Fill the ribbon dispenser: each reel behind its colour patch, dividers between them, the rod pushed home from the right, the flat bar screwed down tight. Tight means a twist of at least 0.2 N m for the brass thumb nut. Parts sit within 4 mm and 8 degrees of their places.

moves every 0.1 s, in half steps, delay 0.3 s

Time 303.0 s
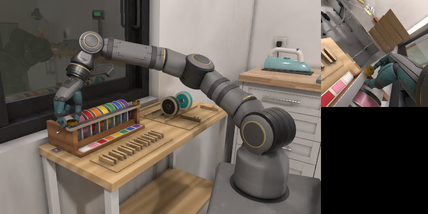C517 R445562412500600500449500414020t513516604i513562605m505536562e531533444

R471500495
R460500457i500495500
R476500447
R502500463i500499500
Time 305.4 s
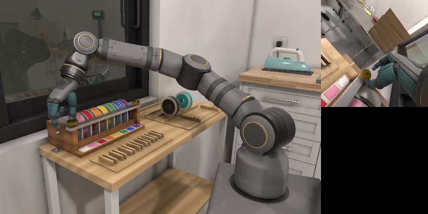C517 R442562409500600500449500414021t510515604i513561605m506536562e528533442

R539498503t507507500
R545498543t506509499
R526500554t502506499
R500498538t499501500
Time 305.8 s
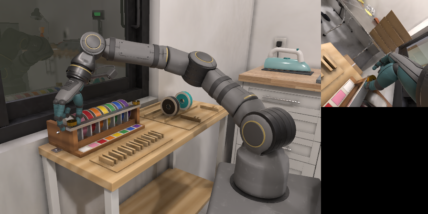C517 R447562406500600500449500414026t512511605i513562605m506536562e532531445

R478500521t498498500
R468500518
R469500529t499499500
R471500530i499495500
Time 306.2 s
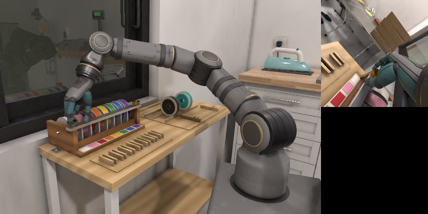C517 R450562412500600500449500414019t514518604i513563605m506536562e537531448

R461500497
R454500458i500492500
R473500447
R502500463i501500500
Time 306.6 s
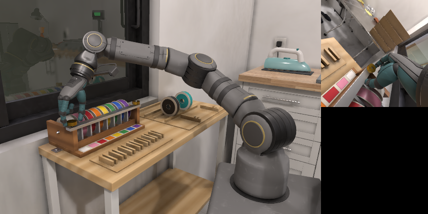C517 R445562415500600500449500414022t513517604i512566605m506536562e533533446

R525498479i500502500
R534498483
R533498472i500501500
R531498471t506504501
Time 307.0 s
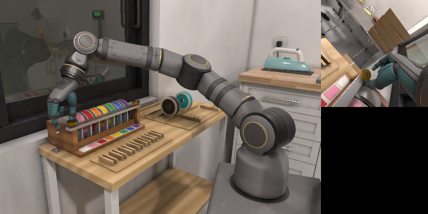C517 R442562409500600500449500414020t510516604i513561605m506536562e528533442

R539498503t507506500
R545498543t506509500
R527500553t502506500
R500500538t499501500
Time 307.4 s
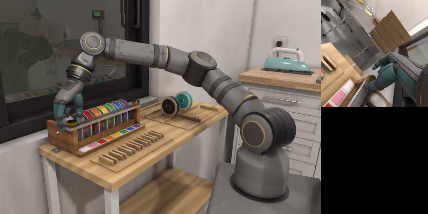C517 R447562406500600500449500414026t511511605i513562605m506536562e532531444

R478500521t498499500
R468500518
R468500531
R469500532i499496499
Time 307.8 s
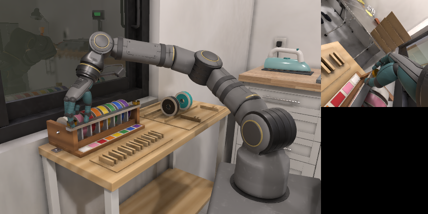C517 R450562412500600500449500414019t514518605i513563606m506536562e537531448

R461500497i499494499
R455500457i499492499
R474500446i500496500
R502500463i501500500
